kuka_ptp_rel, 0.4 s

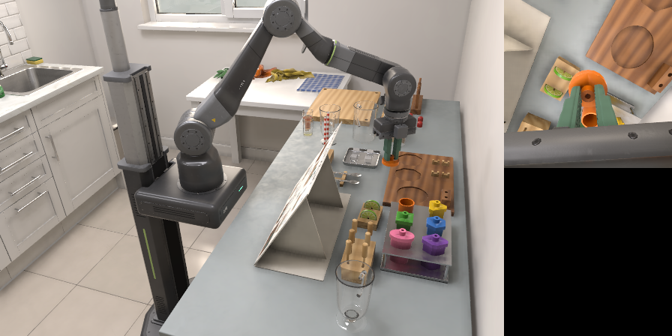R joints -19 46 66 0 68 75, 639 134 1038, 0 0 -100, 82 57 0, 16. Torso joints 532. Base. Camera 705 -1079 1685, -34 80 -50, 93 36 -6

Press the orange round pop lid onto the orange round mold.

PTP_REL {A1 7.25, A2 5.31, A3 -6.83, A4 0.00, A5 1.50, A6 -7.25}
GRIP(0.3)
